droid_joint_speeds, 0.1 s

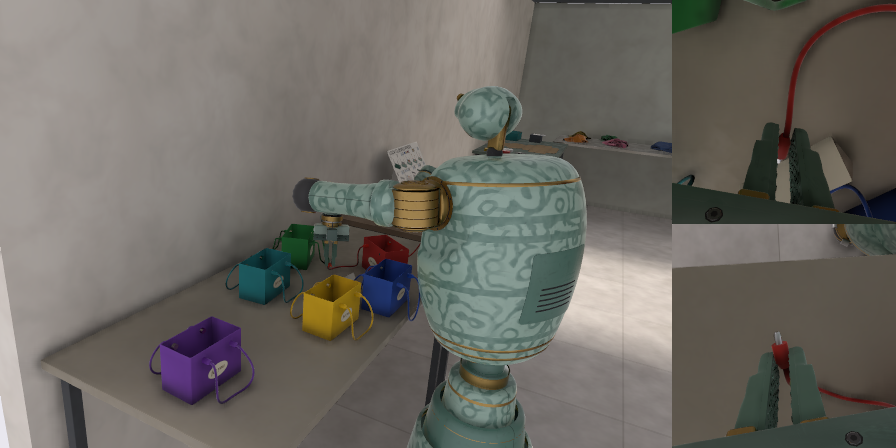R joints 97 39 -102 84 -121 103 -27, 524 -258 98, -13 -10 -99, -63 77 1, 10. L joints 91 23 -101 73 -120 100 -9, 537 157 60, -14 8 -99, -48 -88 0, 11. Torso joints 305. Base. Camera -738 973 688, 80 -52 -31, -53 -85 6

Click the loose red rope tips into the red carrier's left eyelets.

[-0.09, 0.00, 0.37, 0.08, 0.04, 0.24, 1.77, 1.00, -0.11, -0.01, 0.30, 0.06, -0.03, 0.11, 1.51, 1.00, 0.000, 0.000, 0.000, 0.00]
